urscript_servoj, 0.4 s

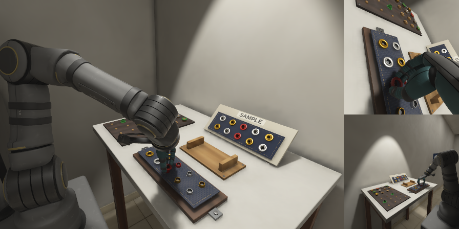R joints -78 22 -128 126 56 78 -109, 342 -103 36, 0 0 -100, 77 64 0, 19, tips 14 23 104, 18 54 105, 4 55 105. Torso joints 380. Base. Camera 106 -458 359, 54 75 -38, 81 -58 0
servoj([-1.3663, 0.3792, -2.2323, 2.1909, 0.9691, 1.3681, -1.9034])
rq_move(196)
set_thumb([0.014, 0.023, 0.104])
set_index([0.018, 0.054, 0.105])
set_middle([0.004, 0.055, 0.105])
set_torso([0.380])
set_base([0.000, 0.000, 0.0000])

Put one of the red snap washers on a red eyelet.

servoj([-1.3641, 0.3680, -2.2138, 2.2104, 0.9750, 1.3378, -1.9156])
rq_move(244)
set_thumb([0.014, 0.032, 0.102])
set_index([0.018, 0.048, 0.103])
set_middle([0.003, 0.052, 0.104])
set_base([0.000, 0.000, 0.0005])
